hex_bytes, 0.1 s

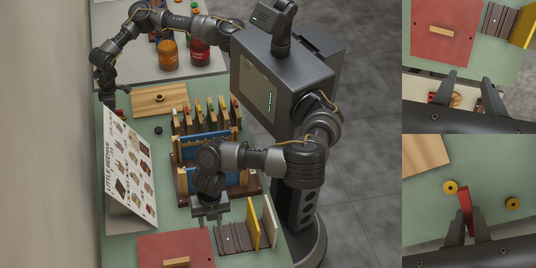R -425 1542 1577, -1 100 0, 11 0 -99, 14. L -12 1296 845, 0 100 0, 98 0 17, 40. Base. Camera 2382, -2 73 68, 100 3 0

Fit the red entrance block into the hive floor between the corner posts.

81283D7F47FC8087EFFF1800800800800800800A28800800800
